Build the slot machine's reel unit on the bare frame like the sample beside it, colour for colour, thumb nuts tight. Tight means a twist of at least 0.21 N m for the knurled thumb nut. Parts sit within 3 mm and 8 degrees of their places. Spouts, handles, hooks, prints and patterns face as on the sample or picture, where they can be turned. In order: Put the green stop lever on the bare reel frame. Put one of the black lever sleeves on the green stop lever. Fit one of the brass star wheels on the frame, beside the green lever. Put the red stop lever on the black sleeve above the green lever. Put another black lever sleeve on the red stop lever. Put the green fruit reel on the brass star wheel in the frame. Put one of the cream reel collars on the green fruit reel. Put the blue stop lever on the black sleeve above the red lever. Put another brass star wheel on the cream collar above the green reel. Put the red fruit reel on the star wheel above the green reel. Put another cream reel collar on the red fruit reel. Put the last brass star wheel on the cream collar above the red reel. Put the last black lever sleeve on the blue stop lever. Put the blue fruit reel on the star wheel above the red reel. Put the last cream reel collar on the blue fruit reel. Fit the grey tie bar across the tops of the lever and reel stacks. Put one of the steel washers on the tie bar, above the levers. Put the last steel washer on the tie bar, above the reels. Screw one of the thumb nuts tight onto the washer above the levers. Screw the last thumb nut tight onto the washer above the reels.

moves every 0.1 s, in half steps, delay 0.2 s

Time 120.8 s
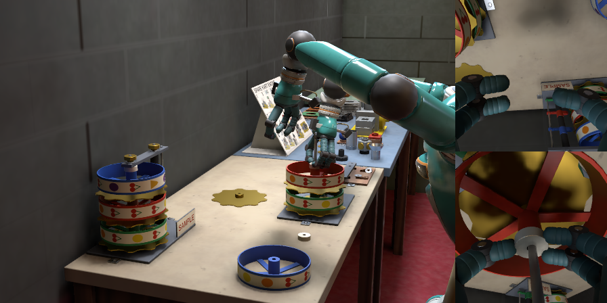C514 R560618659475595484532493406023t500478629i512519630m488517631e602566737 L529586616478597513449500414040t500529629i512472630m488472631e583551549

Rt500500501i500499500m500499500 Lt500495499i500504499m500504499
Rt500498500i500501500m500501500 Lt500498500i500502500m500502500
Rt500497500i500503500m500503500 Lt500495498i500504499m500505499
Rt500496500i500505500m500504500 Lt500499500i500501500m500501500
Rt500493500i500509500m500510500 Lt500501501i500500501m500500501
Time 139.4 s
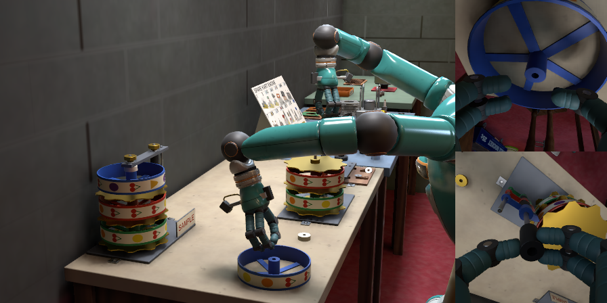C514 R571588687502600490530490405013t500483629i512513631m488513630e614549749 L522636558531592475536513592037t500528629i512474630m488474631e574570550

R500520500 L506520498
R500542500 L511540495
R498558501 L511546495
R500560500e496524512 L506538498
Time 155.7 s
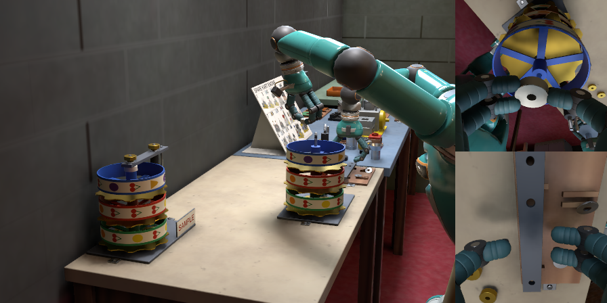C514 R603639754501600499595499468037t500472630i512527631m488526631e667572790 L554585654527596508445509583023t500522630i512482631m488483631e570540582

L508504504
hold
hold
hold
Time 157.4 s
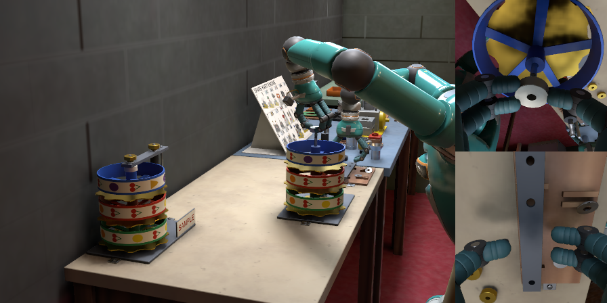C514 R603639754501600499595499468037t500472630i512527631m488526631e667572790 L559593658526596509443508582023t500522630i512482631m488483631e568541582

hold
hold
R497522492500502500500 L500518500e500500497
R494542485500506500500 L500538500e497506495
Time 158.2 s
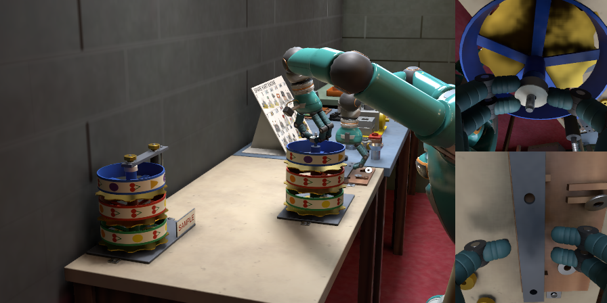C514 R602647751501600500593499465037t500472630i512527631m488526631e663575790 L559601658526596509443508582023t500522630i512482631m488482631e567543582

L500500500
hold
Rt500506500i500496500m500496500 Lt500486493i500512494m500512494
Rt500507500i500495500m500495500 Lt500495498i500504498m500504498
Ri500495500m500495500 Lt500501500i500499500m500499500
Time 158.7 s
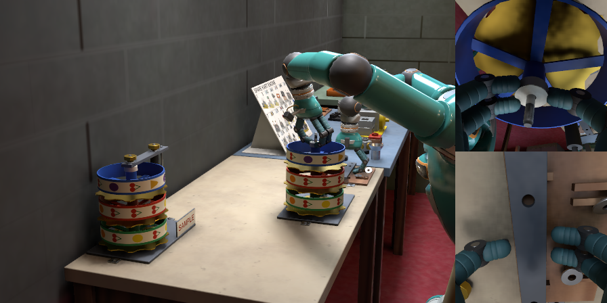C514 R602649751500600499594499465037t500472630i512527631m488526631e663576790 L559602658526596509442508581023t500522630i512482631m488482631e567543582

Ri500495500m500495500 Lt500502500i500498500m500498500
Rt500497500i500495500m500495500 Lt500504500i500496500m500497500
Rt500499499i500498499m500498499 Lt500505500i500495500m500496500
Rt500507495i500493496m500494496 Lt500508500i500491500m500490499
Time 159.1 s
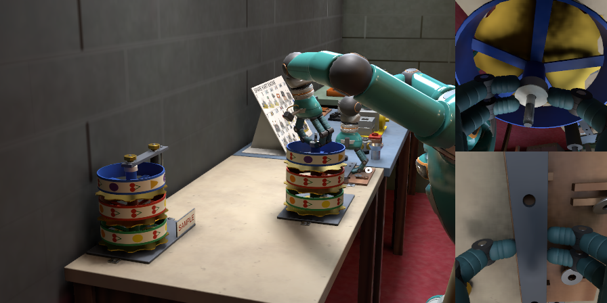C514 R602649751500600499594499465026t500478630i512522631m488522631e663576790 L559602658526596509442508581025t500524630i512481631m488481631e567543582

Rt500516491i500489494m500490494 Lt500504500i500493500m500492500
Rt500517491i500488494m500488494 Lt500501500
Rt500517492i500486494m500486495 Lm500498500
Rm500486494
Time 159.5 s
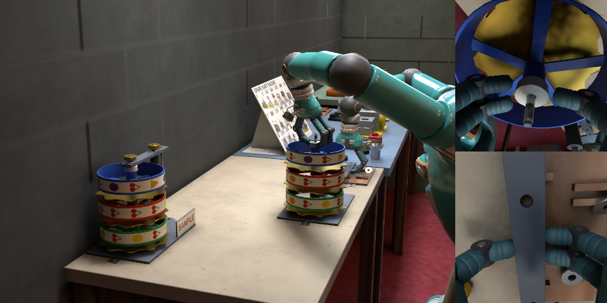C514 R602649751500600499594499465023t500479628i512519629m488519629e663576790 L559603658526596509443508581041t500530630i512473631m488473631e567543582

hold
hold
hold
R498472497 L494476492
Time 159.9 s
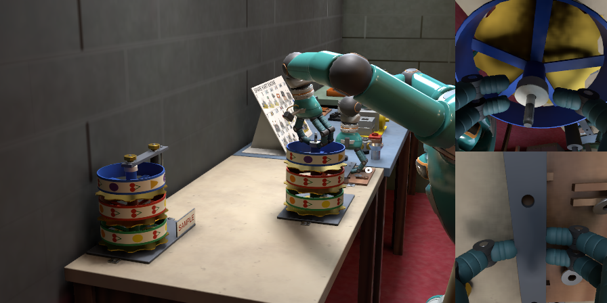C514 R602649751500600499594499465022t500480628i512519630m488519630e663576790 L559603658526596509443508581040t500529630i512472631m488472631e567543582

R496442491 L486458480
R493416480 L474464450503500500500
R489402471e481470491 L462484419504500502500
R487396465e474462487 L452496404504498502500
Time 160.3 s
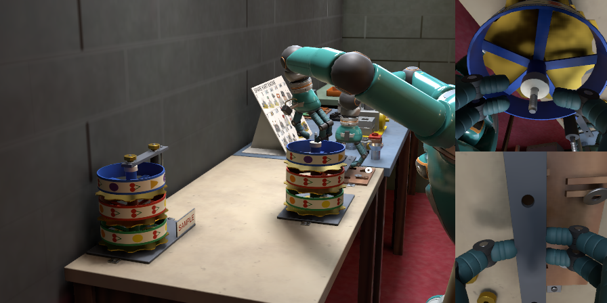C514 R601639749500600499594500465022t500480628i512519630m488519630e663573790 L557596653525596509443507582040t500529630i512472631m488472631e569543578

R486396463 L449500404502498503500
R485396464 L444504410502500503500
R482398461 L438510416502500503500e516518457
R478404452 L433518422502498503500e511516470
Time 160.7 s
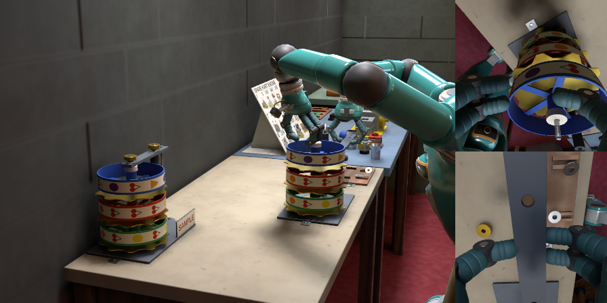C514 R598616742500600500594500465022t500480628i512519630m488519630e657566787 L546596633523596513442504581040t500529630i512472631m488472631e573548563

R474412442 L430522432502498503500e503516483
R466424431 L439522448504500502500
R460436423 L453516465502500503500
R457450415 L475510481
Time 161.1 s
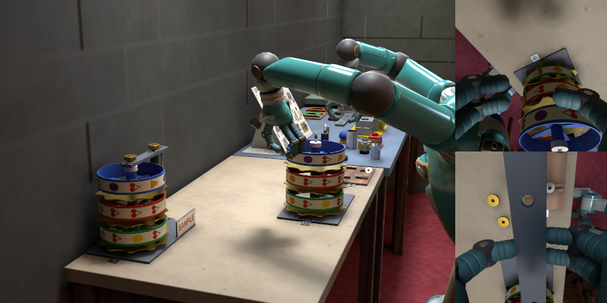C514 R593597730500600500594499465022t500480628i512519630m488519630e643559780 L532600618522596515441500581040t500529630i512472631m488472631e574552559

R454460410e428458433
R452468407e438450426
R450474405e438462422
R451482402e438476419
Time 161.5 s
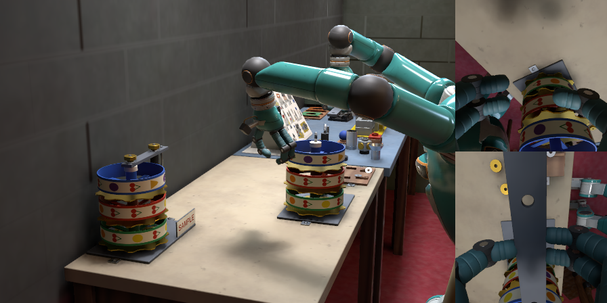C514 R584589713501600500594499465022t500480628i512519630m488519630e631553770 L528601616521597515441500581040t500529630i512472631m488472631e574552559

R451488402e440484415
R454498403e445492414
R458508405e453494416
R468518423
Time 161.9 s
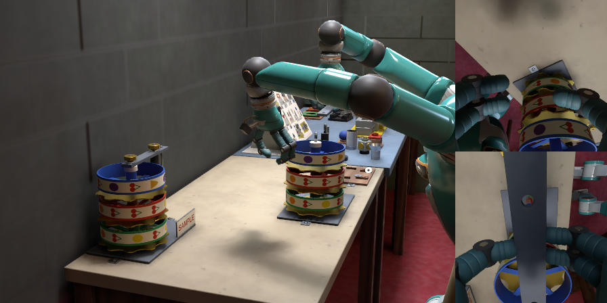C514 R573585692501600500594499465022t500480628i512519630m488519630e617547752 L528601616521597515441500581040t500529630i512472631m488472631e574552559

R478518445
R490512473
R497504492
hold
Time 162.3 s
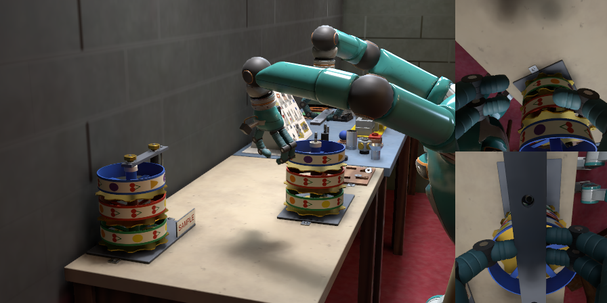C514 R567589677501600500594499465022t500480628i512519630m488519630e608547736 L528601616521597515441500581040t500529630i512472631m488472631e574552559

R500498500
hold
R500504500
R500508500
R500512500499500498500
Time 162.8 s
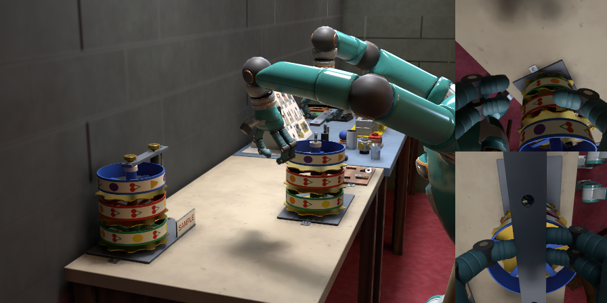C514 R567589677500600500594499465022t500480628i512519630m488519630e608547736 L529601616521597515441500581040t500529630i512472631m488472631e574552559

R500512500
R500512500499500498500
R500510500499500498500
R500510500i500485493m500485493
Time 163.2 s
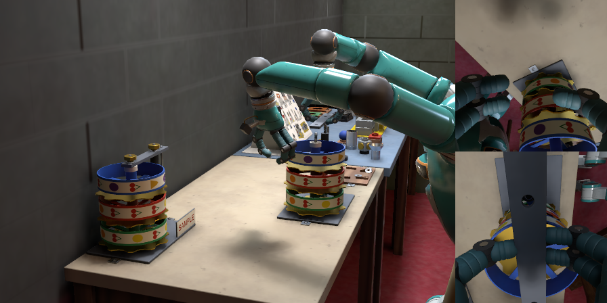C514 R567591677501600499594499465022t500480628i512519630m488519630e608549737 L529601616521597515441500581040t500529630i512472631m488472631e574552559

R500510500499500498500
R500510500
R500510500
R500512500
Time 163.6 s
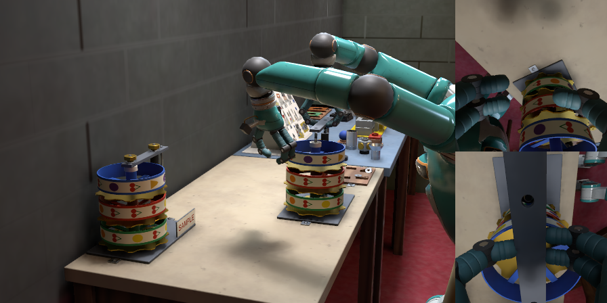C514 R567594677502600498594497465022t500480628i512519630m488519630e607551737 L529601616521597515441500581040t500529630i512472631m488472631e574552559

R500512500
R500510500
R500510500
R500510500
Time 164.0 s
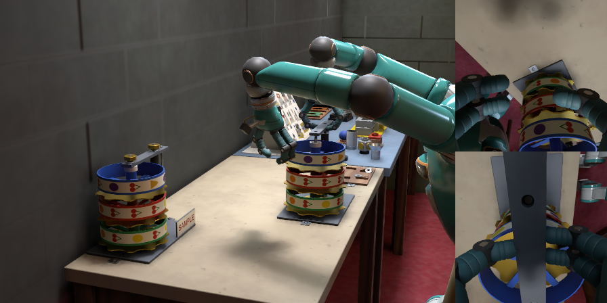C514 R567596677502600498594497465022t500480628i512519630m488519630e607552738 L529601616521597515441500581040t500529630i512472631m488472631e574552559

R501510502
R501510502
R500506500
hold
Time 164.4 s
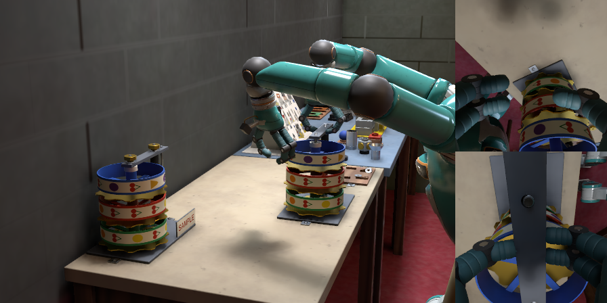C514 R567598677502600498594497465022t500480628i512519630m488519630e607553739 L529601616521597515441500581040t500529630i512472631m488472631e574552559

hold
R500508500
R500514500
R500510500
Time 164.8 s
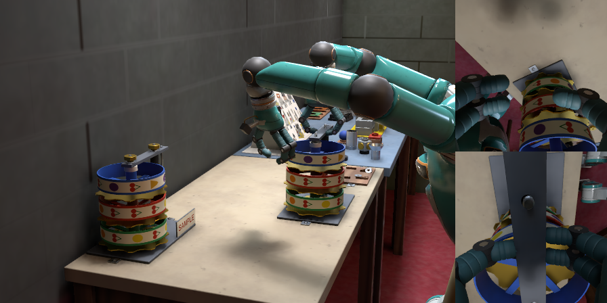C514 R567600677502600498594497465022t500480628i512519630m488519630e606554739 L529601616521597515441500581040t500529630i512472631m488472631e574552559

R500502500
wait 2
Rt500508497i500492497m500492497
Rt500500501i500499500m500499500
Rt500499500i500501500m500501500
Rt500498500i500503500m500503500
Rt500497499i500504499m500504499
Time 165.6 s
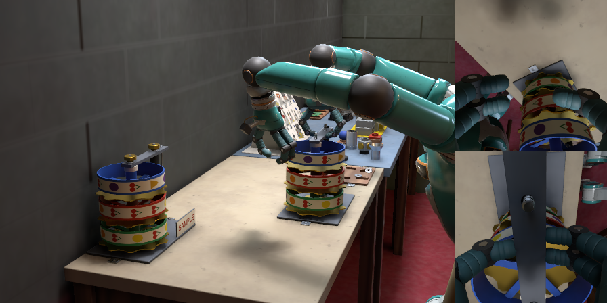C514 R567601677502600498594497465025t500478629i512520631m488520631e606554739 L529601616521597515441500581040t500529630i512472631m488472631e574552559

R500502500t500496500i500505500m500505500
Rt500496500
Rt500498500
Rt500499500
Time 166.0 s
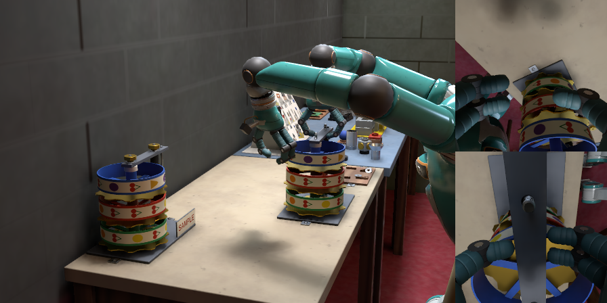C514 R567601677502600498594497465032t500475629i512524630m488524630e606555739 L529601616521597515441500581040t500529630i512472631m488472631e574552559

hold
R501486502t500500501e505484497
R500458503
R505434518
R517422542500502500500
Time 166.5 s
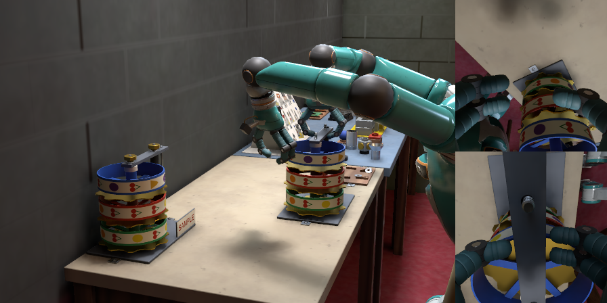C514 R567600677503600498594497465035t500473629i512525630m488525630e607553739 L528601616521597515441500581040t500529630i512472631m488472631e574552559

R533438567
R549472580501502502500e548484571
R559510583
R564538577
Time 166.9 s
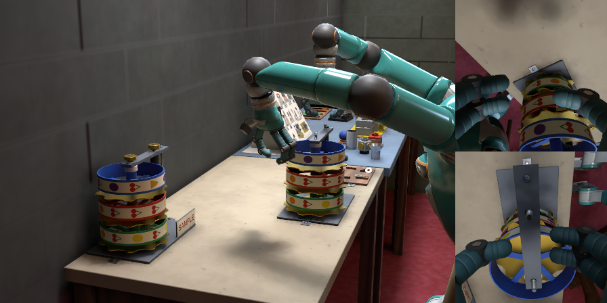C514 R572585688502600498593497464035t500473630i512525630m488525630e615547749 L529601616521597515441500581040t500529630i512472631m488472631e574552559

R563556573502502499500
R561562569e561528577
R560566568e567526570
R557570567
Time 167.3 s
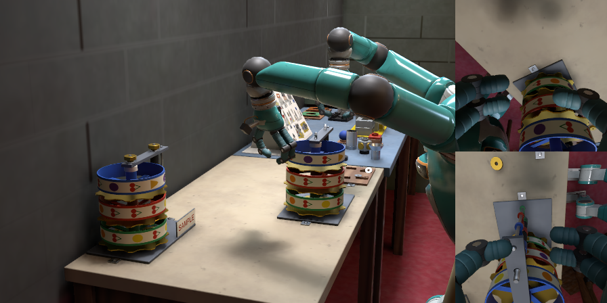C514 R584592702501600499593499463035t500473630i512525630m488525630e624551763 L529601616521597515441500581040t500529630i512472631m488472631e574552559

R553574565500502500500 L500500500
R548578564
R542580563
R538584561
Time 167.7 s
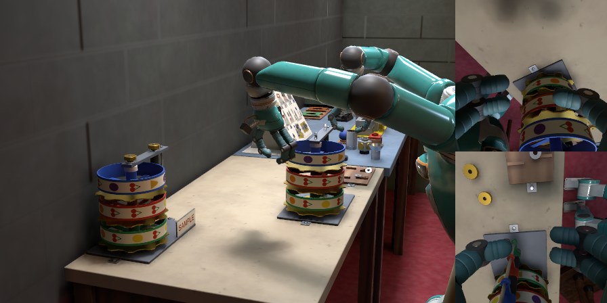C514 R598609718501600499592499462035t500473630i512525630m488525630e642560780 L529601616521597515441500581040t500529630i512472631m488472631e574552559

R533588560502502499500
R529590558e563526527
R524582552501502502500e553518516
R517564542
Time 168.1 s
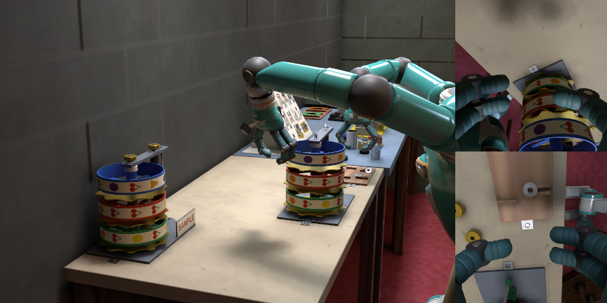C514 R606628732501600499592498461035t500473630i512525630m488525630e656567787 L529601616521597515441500581040t500529630i512472631m488472631e574552559

R511542526
hold
hold
hold
